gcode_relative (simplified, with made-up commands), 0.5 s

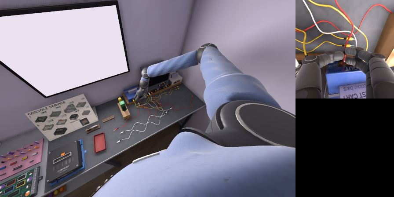R 741 -283 69, 12 17 -98, 0 99 17, 2, tips 0 -14 159, 15 9 161, -15 12 162. Base. Head -29 52. Camera 124 -44 926, 54 -29 -79, -48 -88 0

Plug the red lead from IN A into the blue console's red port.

G91 G1 X13.9 Y0.0 Z1.5 A0.0 B0.0 C0.0 S0.0
